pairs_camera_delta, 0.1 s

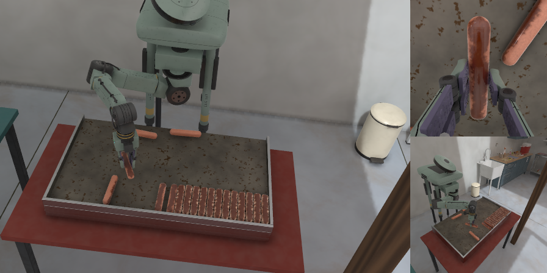R -299 99 1631, -9 73 68, -93 19 -32, 24. Base. Camera 1284, 9 -73 -68

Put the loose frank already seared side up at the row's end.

position x=+31 y=+21 z=-19 rotation rx=-1.1 ry=+6.3 rz=+5.8 grip=-2 | base forward=+0 left=+0 turn_left=+0.0
